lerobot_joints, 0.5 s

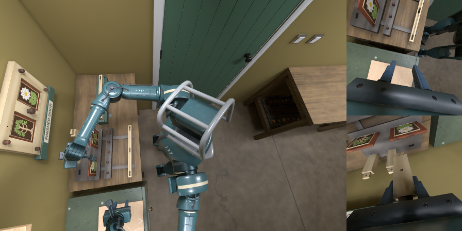R joints 101 6 -93 72 -108 80 -110, 604 18 273, 51 -2 -86, 4 100 0, 45. L joints 105 77 -101 119 -70 78 -50, 370 269 214, -1 -35 -94, -100 1 1, 44. Torso joints 447. Base. Camera 208 142 1132, -17 -32 -93, -98 14 13
{"right_j1.pos": 100.9, "right_j2.pos": 6.1, "right_j3.pos": -93.2, "right_j4.pos": 71.6, "right_j5.pos": -107.7, "right_j6.pos": 80.3, "right_j7.pos": -110.0, "right_grip.pos": 41, "left_j1.pos": 104.7, "left_j2.pos": 77.2, "left_j3.pos": -101.1, "left_j4.pos": 119.3, "left_j5.pos": -69.6, "left_j6.pos": 78.2, "left_j7.pos": -50.1, "left_grip.pos": 40, "t1.pos": 447.2, "forward.pos": 0.0, "left.pos": 0.0, "turn_left.pos": 0.0}

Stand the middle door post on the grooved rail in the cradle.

{"right_j1.pos": 106.6, "right_j2.pos": 26.2, "right_j3.pos": -89.7, "right_j4.pos": 92.7, "right_j5.pos": -103.0, "right_j6.pos": 85.9, "right_j7.pos": -111.5, "right_grip.pos": 29, "left_j1.pos": 104.7, "left_j2.pos": 77.2, "left_j3.pos": -101.1, "left_j4.pos": 119.3, "left_j5.pos": -69.7, "left_j6.pos": 78.2, "left_j7.pos": -50.0, "left_grip.pos": 40, "t1.pos": 447.1, "forward.pos": 0.0, "left.pos": 0.0, "turn_left.pos": 0.0}
